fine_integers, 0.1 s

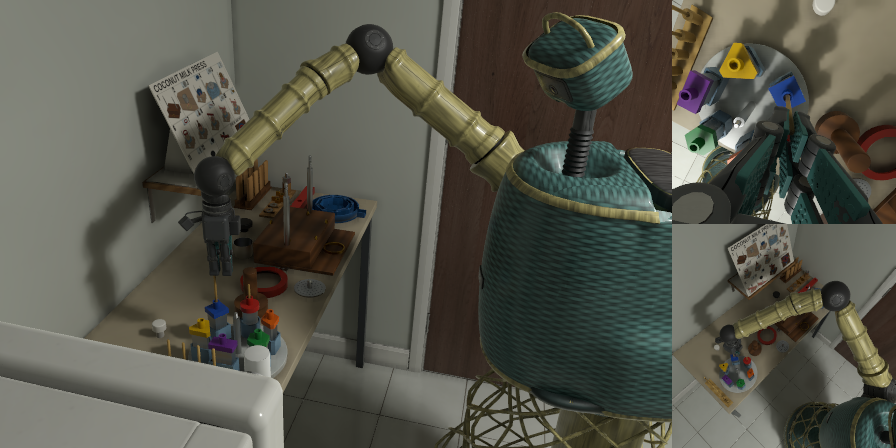R 795 -26 217, 0 0 -100, 8 -100 0, 5. Camera 426 1236 1005, 7 -88 -46, -100 -9 2
79525,-2580,21685,-31366,-1255,42,468

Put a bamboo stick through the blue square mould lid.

79459,-2548,18157,-31409,-1258,-72,3
